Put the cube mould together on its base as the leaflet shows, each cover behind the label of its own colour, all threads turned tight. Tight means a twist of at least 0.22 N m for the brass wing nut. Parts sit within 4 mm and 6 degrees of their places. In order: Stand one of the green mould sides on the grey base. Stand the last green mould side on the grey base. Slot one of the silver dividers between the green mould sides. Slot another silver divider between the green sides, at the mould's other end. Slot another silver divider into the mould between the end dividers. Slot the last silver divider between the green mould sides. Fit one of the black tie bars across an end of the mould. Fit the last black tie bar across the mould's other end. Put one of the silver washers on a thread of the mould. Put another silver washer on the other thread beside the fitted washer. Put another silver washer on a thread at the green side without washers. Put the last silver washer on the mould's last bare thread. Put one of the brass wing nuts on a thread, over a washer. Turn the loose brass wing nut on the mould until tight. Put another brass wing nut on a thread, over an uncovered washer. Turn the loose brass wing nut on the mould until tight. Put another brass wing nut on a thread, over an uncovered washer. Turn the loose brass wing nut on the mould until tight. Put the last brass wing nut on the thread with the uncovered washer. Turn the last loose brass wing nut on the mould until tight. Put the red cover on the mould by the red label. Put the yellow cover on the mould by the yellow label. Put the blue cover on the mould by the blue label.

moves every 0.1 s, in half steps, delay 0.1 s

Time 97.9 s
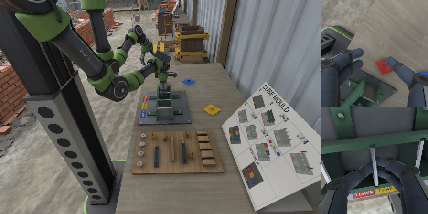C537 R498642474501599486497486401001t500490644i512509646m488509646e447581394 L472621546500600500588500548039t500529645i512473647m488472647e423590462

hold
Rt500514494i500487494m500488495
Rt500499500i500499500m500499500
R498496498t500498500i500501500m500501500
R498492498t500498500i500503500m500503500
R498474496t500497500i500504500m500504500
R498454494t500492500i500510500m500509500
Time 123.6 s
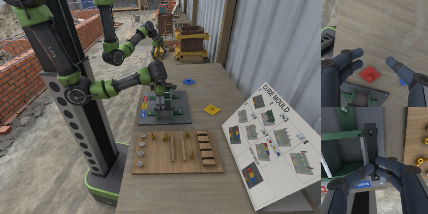C537 R493636431501600493498493400002t500491644i512510646m488510646e407590405 L491621572500600500597500524039t500529645i512473647m488472647e422590502

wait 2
Rt500517490i500486493m500485492
R498500498t500504497i500498497m500497497
R498498500t500488501i500511500m500511500
R496494498t500482502i500516501m500516501
R494474498t500481503i500517502m500517502
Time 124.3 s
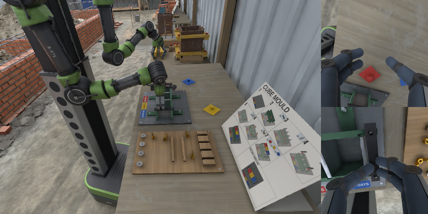C537 R493636431501600493498493400004t500490643i512511645m488511645e407590405 L491621572500600500597500524039t500529645i512473647m488472647e422590503

R492458494500502500500t500489501i500510501m500510501
R487456483500508500500
R478468471500514500500t500499500i500501500m500501500
R463492452502522500500
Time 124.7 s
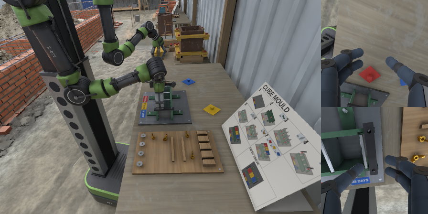C537 R492630430501600493496493400037t500472645i512526646m488526647e407590405 L491621572500600500597500524039t500529645i512473647m488472647e422590503

R450514435502528500500t500501500
R437538418504536500500
R429552410502540500500
R427564406502544500500
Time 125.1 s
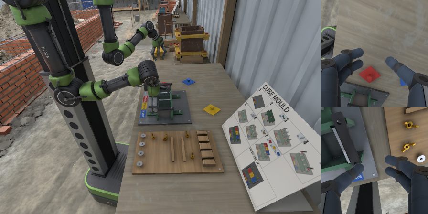C537 R485632420500600494480494402037t500472645i512527646m488526647e396590403 L491621572500600500597500524039t500529645i512473647m488472647e422590503

R429566408502542500500
R437560418502536500500
R448548435500530500500
R468528460
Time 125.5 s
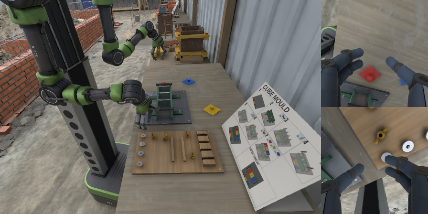C537 R472643403498600497456497410037t500473645i512527646m488526647e381589407 L491621572500600500597500524039t500529645i512473647m488472647e422590503

R485512481498508500500
hold
hold
R500500500
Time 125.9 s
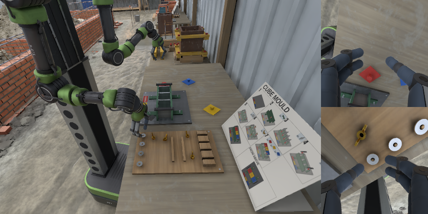C537 R468647398498600497449496414037t500473645i512527646m488526647e378588409 L491621572500600500597500524039t500529645i512473647m488472647e422590503

R500502500t500503500i500497500m500497500
R500514500t500506499i500496499m500495499
R500528500t500502500i500497500m500497500
R500534500t500507498i500494499m500494499
R498528500500500498500t500499501i500500501m500500501
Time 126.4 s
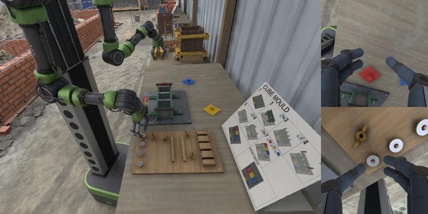C537 R469650398498600497449496414029t500477645i512523646m488523646e378588409 L491621572500600500597500524039t500529645i512473647m488472647e422590503

R498516500
hold
hold
Rt500499500m500501500
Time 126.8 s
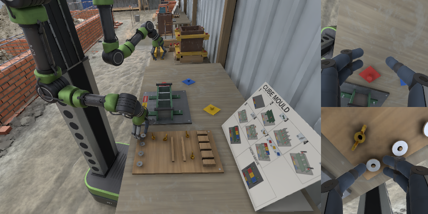C537 R469653398499600497449496414030t500476646i512523647m488523647e378588409 L491621572500600500597500524039t500529645i512473647m488472647e422590503

hold
Rt500504500i500495500m500495500
Rt500505500m500494500
Rt500505500i500494500
Rt500505500i500494500m500494500
Rt500505500i500494500m500494500
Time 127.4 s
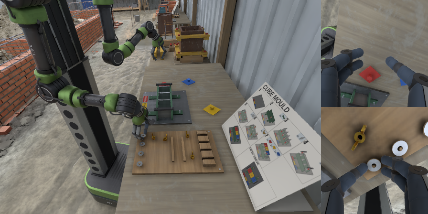C537 R469653398499600497449496414022t500480646i512519647m488518647e378588409 L491621572500600500597500524039t500529645i512473647m488472647e422590503

Rt500501500i500494500m500494500
Rt500499500i500494500m500494500
Ri500494499m500498499
Rt500505499i500498499m500497499
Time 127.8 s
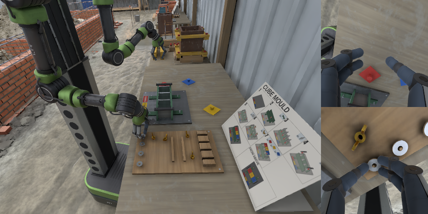C537 R469653398499600497449496414015t500480646i512513647m488512648e378588409 L491621572500600500597500524039t500529645i512473647m488472647e422590503

Rt500510497i500498498m500497498
Ri500499499
Ri500498499m500496499
Ri500497499m500496499
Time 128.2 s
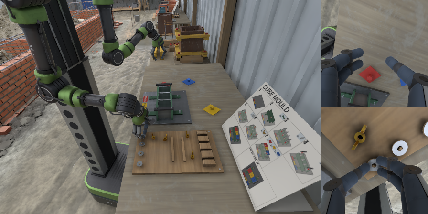C537 R469653398499600497449496414008t500486644i512512646m488511646e378588409 L491621572500600500597500524039t500529645i512473647m488472647e422590503

Ri500496498m500495498
Rt500504499i500495498
hold
Rt500505498i500495498m500494498
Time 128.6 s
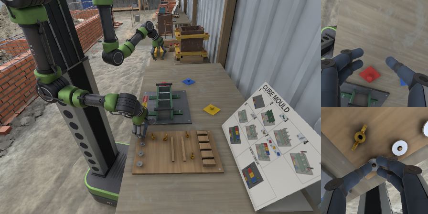C537 R469652398499600497449497414006t500487644i512511646m488510646e378588409 L491621572500600500597500524039t500529645i512473647m488472647e422590503

R498494500
R498484500
R498464500
R498452500
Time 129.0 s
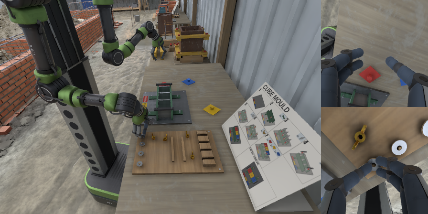C537 R469651398499600497448496414006t500487644i512511646m488509646e378588409 L491621572500600500597500524039t500529645i512473647m488472647e422590503

R498460500
hold
hold
hold
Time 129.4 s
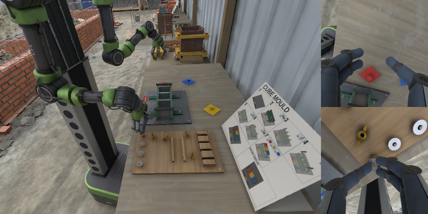C537 R469645398499600497448496414006t500487644i512511646m488509646e378588409 L491621572500600500597500524039t500529645i512473647m488472647e422590503

hold
hold
R504478508
R511458519500498500500
R524446539502494500500
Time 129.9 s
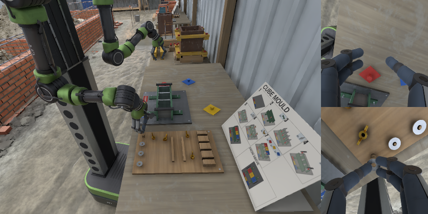C537 R469643399499600497449496414006t500487644i512511646m488509646e378588409 L491621572500600500597500524039t500529645i512473647m488472647e422590503

R535448560502488500500
R549454585502484498500
R562460604504482498500
R569470616504480498500
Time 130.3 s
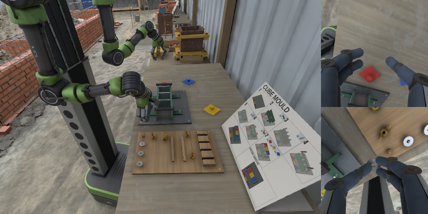C537 R478633413500600497456497410006t500487644i512511646m488509646e385589404 L491621572500600500597500524039t500529645i512473647m488472647e422590503

R571478622504478498500
R573484622504478498500
R573488624506480498500
R573490622506480498500
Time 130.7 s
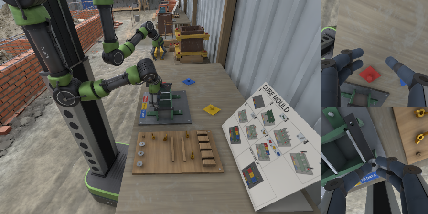C537 R491630435500600499469499405006t500487644i512511646m488509646e402590404 L491621572500600500597500524039t500529645i512473647m488472647e422590502

R571492622506478498500
R571494622506478498500
R573498622506478498500
R573506622504478498500
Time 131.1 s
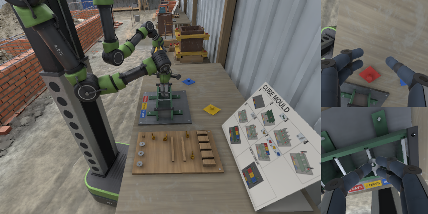C537 R502629455500600501480501402006t500487644i512511646m488509646e415588409 L491621572500600500597500524039t500529645i512473647m488472647e422590502

R571514618504480498500
R562528606504482498500
R553540589504484498500
R540556568504488498500
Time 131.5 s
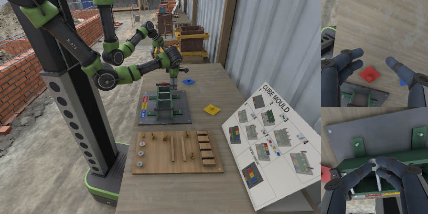C537 R515633476500600503492503400006t500487644i512511646m488509646e433582419 L491621572500600500597500524039t500529645i512473647m488472647e422590502

R529566548504492498500
R516572527502494498500
R509570513
R502548504
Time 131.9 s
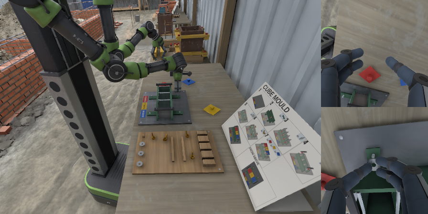C537 R520645485500600504498504400006t500487644i512511646m488509646e443576426 L491621572500600500597500524039t500529645i512473647m488472647e422590502

hold
R498504498t500504499i500496499m500496499
R498500498502500500500t500503499i500497499m500497499
hold
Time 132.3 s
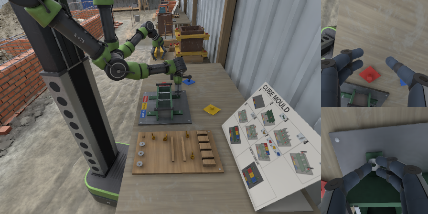C537 R520649485500600505498505400006t500487644i512510646m488509646e444574427 L491621572500600500597500524039t500529645i512473647m488472647e422590502

hold
R498506498
R498512498
R498518498
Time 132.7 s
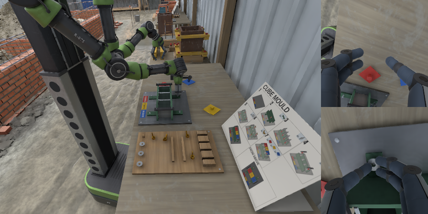C537 R520651485500600505498505400006t500487644i512510646m488509646e445574427 L491621572500600500597500524039t500529645i512473647m488472647e422590502

R498518498
R498512498
hold
hold
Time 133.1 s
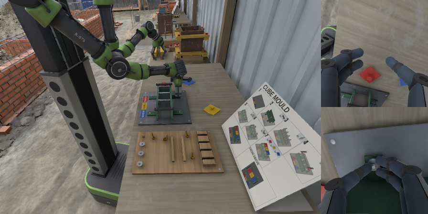C537 R520653485500600505498505400006t500487644i512510646m488509646e446573427 L491621572500600500597500524039t500529645i512473647m488472647e422590502

Rt500504499
Ri500497499
Rt500505498m500497498
Rt500500499i500501499m500501499
R498498498t500492501i500510501m500510501
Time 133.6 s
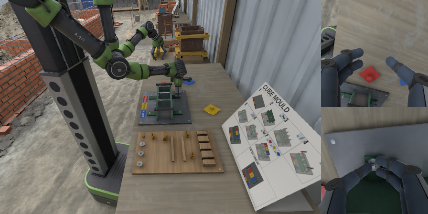C537 R520653485500600505498505400006t500487644i512510646m488509646e446573427 L491621572500600500597500524039t500529645i512473647m488472647e422590502

Rt500487501i500515501m500516501
R498490498t500486501i500514501m500515501
R496466496t500491501i500511501m500513501
R494436492i500505500m500507500
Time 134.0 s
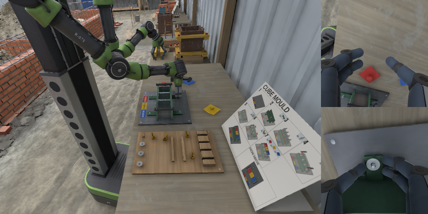C537 R520651485500600505498505400034t500473645i512524646m488524647e445574427 L491621572500600500597500524039t500529645i512473647m488472647e422590502

R487418481500502500500t500499500i500502500m500502500
R480418467498506500500
R469428446498508500500
R460440428498512500500
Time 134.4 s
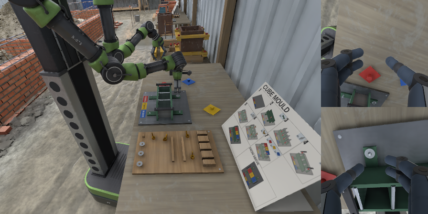C537 R518639481501600505496505400037t500472645i512526647m488527647e441577424 L491621572500600500597500524039t500529645i512473647m488472647e422590502

R449454407498514500500
R440468388496516502500
R433482378496518502500
R429492374496518502500
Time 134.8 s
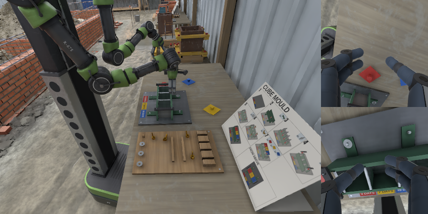C537 R510631464501600503487504401037t500472645i512526647m488526647e428584415 L491621572500600500597500524039t500529645i512473647m488472647e422590502

R429500372496520502500
R431502372496520502500
R431506372496520502500
R431506372496518502500
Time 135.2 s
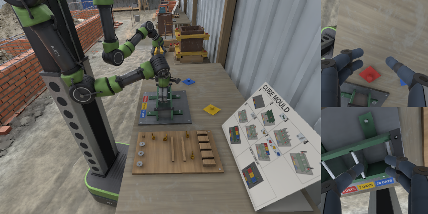C537 R496631438501600501474502404037t500472645i512526647m488526647e407590405 L491621572500600500597500524039t500529645i512473647m488472647e422590503

R431508372496518502500
R431510372496518502500
R431514372496520502500
R431520372496520502500
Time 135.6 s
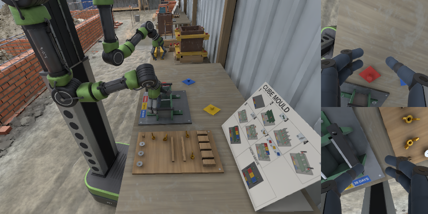C537 R484632415500600500463500407037t500472645i512526647m488526647e393590404 L491621572500600500597500524039t500529645i512473647m488472647e422590503

R433526374496520502500
R435532378496518502500
R442540392496516502500
R451548411496512502500
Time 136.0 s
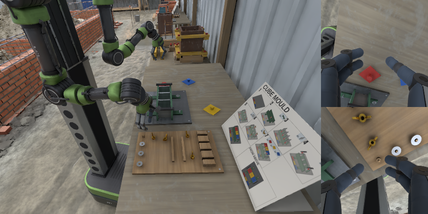C537 R473637393499600499452498412037t500472645i512526647m488526647e385589408 L491621572500600500597500524039t500529645i512473647m488472647e422590503

R468554438496508502500
R480552461496506500500
R491536479
R494518492
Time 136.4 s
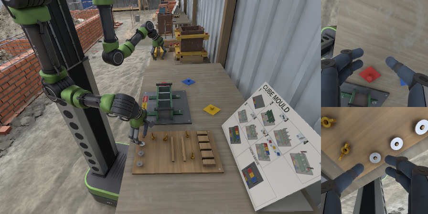C537 R469646385499600497448497415037t500472645i512526647m488526647e384589411 L491621572500600500597500524039t500529645i512473647m488472647e422590503

hold
hold
hold
R498514500t500502500i500498500m500498500
R498528500t500511497i500492498m500492498
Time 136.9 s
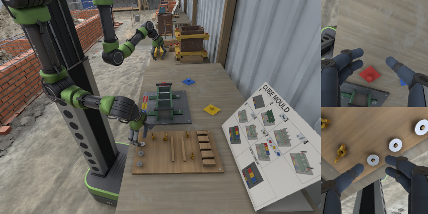C537 R469647384499600497448497415036t500473645i512526647m488526647e384589411 L491621572500600500597500524039t500529645i512473647m488472647e422590503

R498534500t500504499i500497499m500497499
R498528500t500512496i500490497m500490497
R498516500t500496502i500502501m500502501
Rt500496502
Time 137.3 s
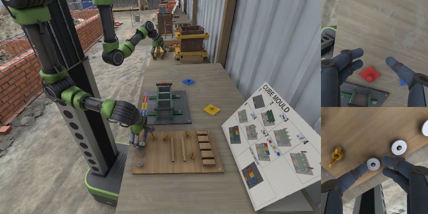C537 R468653384499600497448497415020t500482643i512519645m488519645e384589411 L491621572500600500597500524039t500529645i512473647m488472647e422590503

R500500500500500500500
hold
hold
R498500500t500504500i500496500m500496500
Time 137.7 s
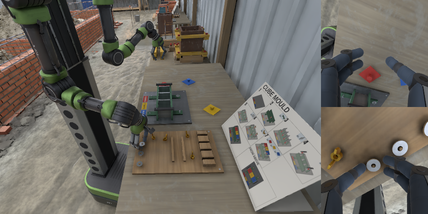C537 R469653384498600497448496415030t500476645i512523646m488523646e384589410 L491621572500600500597500524039t500529645i512473647m488472647e422590503

Rt500505500
Rt500505500i500496500m500495500
Rt500505500i500496500m500495500
Rt500505500i500496500m500496500
Rt500499500i500496500m500495500
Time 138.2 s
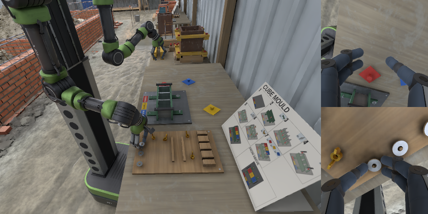C537 R469653384498600497448496415020t500481646i512518646m488518646e384589410 L491621572500600500597500524039t500529645i512473647m488472647e422590503

Rt500499500i500496500m500495500
Ri500496500m500495500
Ri500496500m500495500
Ri500496500m500500501
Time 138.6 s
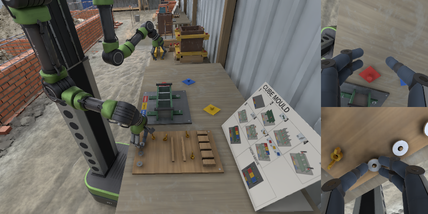C537 R469653384498600497448496415017t500480646i512515646m488514647e384589411 L491621572500600500597500524039t500529645i512473647m488472647e422590503

Ri500495500m500501500
Rt500502499i500499500m500498499
Rt500505498i500498499m500495498
Rt500507498i500497498m500494498
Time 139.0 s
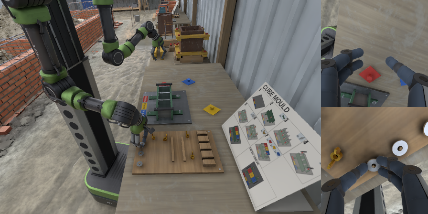C537 R469653384498600497448496415015t500480646i512512647m488512647e384589411 L491621572500600500597500524039t500529645i512473647m488472647e422590503

hold
Rm500497499
Rm500497499
hold
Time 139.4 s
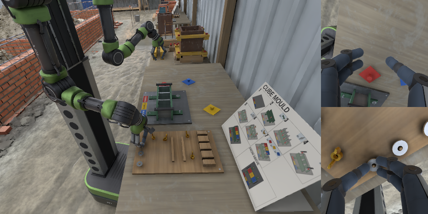C537 R469653384499600497448497415010t500484645i512511646m488510646e384589411 L491621572500600500597500524039t500529645i512473647m488472647e422590503

Rt500504499i500497499m500496499
Rt500505498i500496498m500495498
R498498500t500506498i500495498m500494498
R498492500t500506498
R498482500
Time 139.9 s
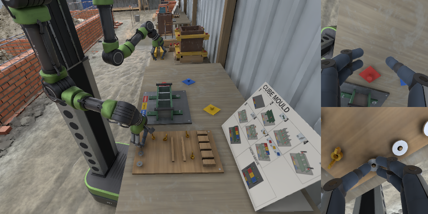C537 R468652384499600497448497415006t500486644i512510645m488509646e384589411 L491621572500600500597500524039t500529645i512473647m488472647e422590503

R498464500
R498452500
R498460500
hold
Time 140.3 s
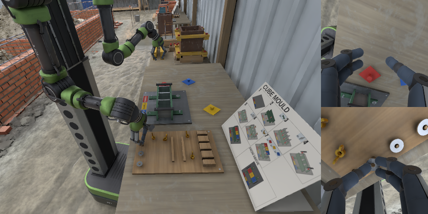C537 R469646384499600497448496415006t500486644i512510645m488508645e384589411 L491621572500600500597500524039t500529645i512473647m488472647e422590503

hold
hold
R523490525502492500500
R547480553502486500500
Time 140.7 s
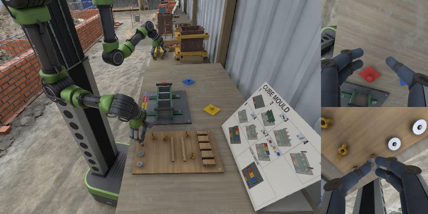C537 R468645384499600497448496415006t500486644i512510645m488508645e384589411 L491621572500600500597500524039t500529645i512473647m488472647e422590503

R573470580502478498500
R585466595504474498500
R590464603506472498500
R592462606506472498500
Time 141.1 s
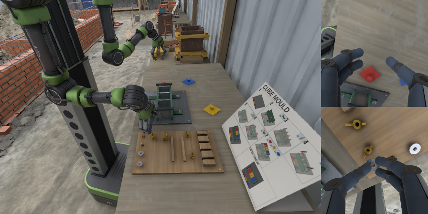C537 R479641396499600498458497409006t500486644i512510645m488508645e390590406 L491621572500600500597500524039t500529645i512473647m488472647e422590503

R592462606506474498500
R592462606506474496500
R590462605506472498500
R588464603506472498500
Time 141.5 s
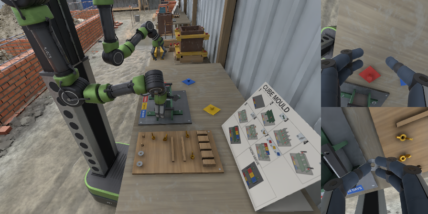C537 R498633418500600501476501403006t500486644i512510645m488508645e411589403 L491621572500600500597500524039t500529645i512473647m488472647e422590502

R581472593506476498500
R570488578504480498500
R554508561504484498500
R543528549504486498500
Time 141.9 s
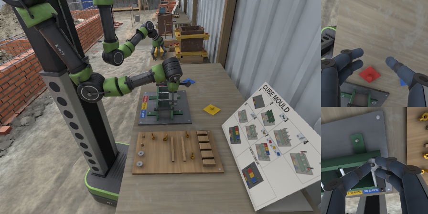C537 R511630433500600503489503401006t500486644i512509645m488508645e424586406 L491621572500600500597500524039t500529645i512473647m488472647e422590502

R530554538504490498500
R522576527502492498500
R513586517
R508582506
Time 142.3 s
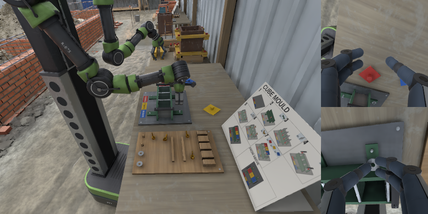C537 R519640441500600505497505400006t500486644i512509645m488508645e433583409 L491621572500600500597500524039t500529645i512473647m488472647e422590502

R502554502
R498524500
hold
R496500498
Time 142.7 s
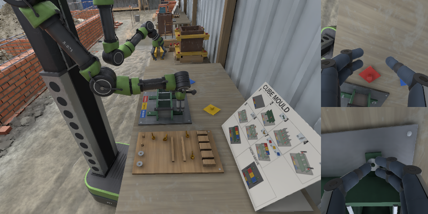C537 R520649442500600505498505400006t500486644i512509645m488508645e434583409 L491621572500600500597500524039t500529645i512473647m488472647e422590502

hold
R498500498
R498506498
R498514498
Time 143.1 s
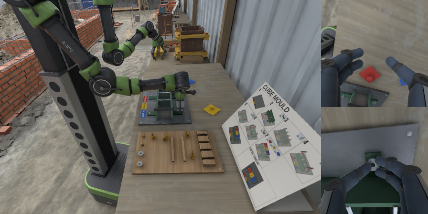C537 R519649442500600505498505400006t500486644i512509645m488508645e434583409 L491621572500600500597500524039t500529645i512473647m488472647e422590502

R496520498
R498520500
R498514500
hold
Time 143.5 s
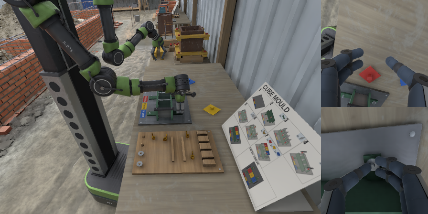C537 R519653442500600505498505400006t500486644i512509645m488508645e435582409 L491621572500600500597500524039t500529645i512473647m488472647e422590502

R496502498
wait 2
Rt500503498i500498499m500498499
R496500498t500497500i500506501m500506501
R496498498t500490501i500514501m500515501
